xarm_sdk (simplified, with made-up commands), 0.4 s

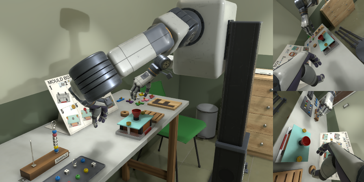R 387 -117 161, 30 -19 -93, 48 88 -2, 56, tips 15 11 124, 24 82 125, 6 82 125, -10 40 66, -22 39 59. L 405 220 137, 17 -10 -98, -9 99 -12, 31, tips 15 -24 124, 23 -70 125, 6 -70 125, -10 -40 66, -22 -39 60. Base. Camera -198 970 574, 46 -83 -30, -87 -49 1
right.set_servo_cartesian([386.7, -117.2, 161.1, -178.5, 20.7, 151.9])
right.set_gripper_position(495)
right.move_thumb(15.1, 11.2, 124.0)
right.move_index(23.5, 81.9, 125.2)
right.move_middle(6.4, 82.4, 125.4)
right.move_ring(-10.1, 40.4, 65.8)
right.move_little(-21.7, 39.3, 59.3)
left.set_servo_cartesian([404.6, 219.6, 137.3, -173.3, 9.3, -173.8])
left.set_gripper_position(271)
left.move_thumb(15.1, -24.2, 124.2)
left.move_index(23.3, -69.7, 125.2)
left.move_middle(6.4, -69.8, 124.8)
left.move_ring(-10.0, -40.2, 66.2)
left.move_little(-21.5, -38.7, 59.9)
base.move(0.0, 0.0, 0.0)

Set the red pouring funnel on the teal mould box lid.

right.set_servo_cartesian([418.2, -213.2, 159.5, -183.0, 12.3, 164.3])
right.set_gripper_position(499)
right.move_thumb(15.0, 11.2, 123.9)
right.move_middle(6.4, 82.7, 125.5)
right.move_ring(-10.0, 40.4, 65.4)
right.move_little(-21.2, 39.2, 58.8)
left.set_servo_cartesian([404.0, 220.5, 137.3, -173.3, 9.3, -173.8])
left.set_gripper_position(273)
left.move_thumb(15.3, -24.2, 124.3)
left.move_index(23.3, -70.0, 125.0)
left.move_middle(5.8, -70.3, 125.0)
left.move_ring(-10.0, -39.9, 65.7)
left.move_little(-21.3, -38.6, 59.9)
base.move(0.1, -0.1, 0.0)
